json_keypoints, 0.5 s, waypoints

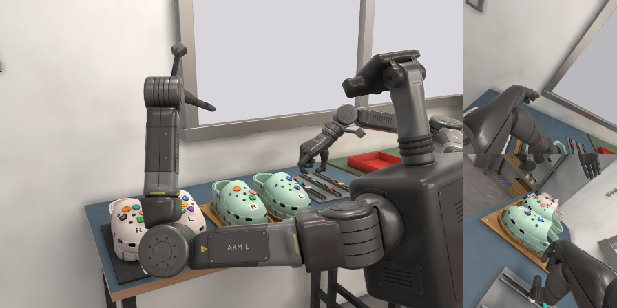R 526 -181 88, 14 7 -99, 21 97 10, 17, tips 17 24 106, 17 70 107, 6 44 75, -10 40 66, -21 39 59. L 565 231 359, 21 -90 -38, -98 -21 -3, 96, tips 15 12 123, 21 -106 124, 4 -106 125, -13 -107 122, -28 -104 102. Base. Camera -279 761 509, 76 -58 -27, -61 -79 -3
{"right": {"points": [509.2, -189.1, 206.4, 522.2, -199.3, 86.1, 530.0, -163.1, 89.6], "thumb": [17.3, 24.4, 106.0], "index": [17.0, 69.7, 107.5], "middle": [6.2, 43.5, 74.7], "ring": [-10.0, 40.0, 65.7], "little": [-21.0, 38.6, 59.1]}, "left": {"points": [539.6, 338.9, 404.9, 508.0, 218.6, 357.3, 621.3, 243.3, 360.8], "thumb": [15.0, 12.0, 123.1], "index": [21.1, -105.7, 124.2], "middle": [4.0, -106.2, 125.3], "ring": [-12.6, -106.9, 121.5], "little": [-28.1, -104.4, 102.2]}, "base": [0.0, 0.0, 0.000]}

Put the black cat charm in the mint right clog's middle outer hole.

{"right": {"points": [555.2, -275.7, 155.9, 557.3, -292.5, 35.6, 550.8, -255.5, 36.2], "thumb": [17.2, 23.9, 106.5], "index": [17.9, 70.2, 107.6], "middle": [6.2, 43.5, 74.8], "ring": [-10.1, 39.9, 66.0], "little": [-20.6, 38.6, 59.1]}, "left": {"points": [539.9, 338.9, 404.7, 508.2, 218.5, 357.1, 621.5, 243.1, 360.6]}}
